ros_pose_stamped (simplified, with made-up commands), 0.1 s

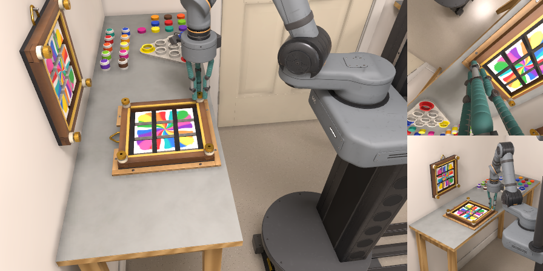R 451 -196 56, 0 0 -100, -2 100 0, 22. Camera 544 667 700, -9 -72 -69, -99 12 0
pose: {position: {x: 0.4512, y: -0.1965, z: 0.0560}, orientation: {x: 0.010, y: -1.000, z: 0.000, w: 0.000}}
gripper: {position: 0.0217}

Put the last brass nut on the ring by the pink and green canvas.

pose: {position: {x: 0.4517, y: -0.1974, z: 0.0561}, orientation: {x: -0.008, y: -1.000, z: 0.001, w: -0.001}}
gripper: {position: 0.0125}
